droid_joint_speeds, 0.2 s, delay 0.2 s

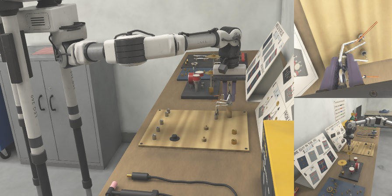R joints 38 98 -94 83 98 -87 -45, 823 35 77, 0 0 -100, -100 0 0, 16. Torso joints 653. Base. Camera 854 -1147 521, -26 90 -34, 97 25 -8

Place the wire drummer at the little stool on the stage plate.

[0.00, 0.02, 0.02, -0.01, 0.02, -0.03, 0.00, 1.00, 0.000, 0.000, 0.000, 0.00]
